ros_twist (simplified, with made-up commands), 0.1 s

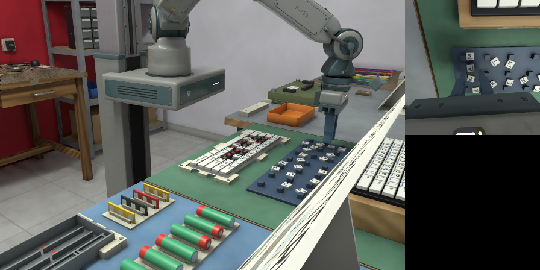R 609 -113 39, 0 1 -100, -5 -100 -1, 24. Base. Camera 711 -972 324, -45 83 -33, 88 48 1

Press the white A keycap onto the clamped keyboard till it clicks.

twist: {linear: {x: 0.014, y: 0.006, z: -0.009}, angular: {x: 0.00, y: 0.00, z: 0.00}}
gripper: {position: 0.024}
cmd_vel: {linear: {x: 0.000, y: 0.000}, angular: {z: 0.00}}
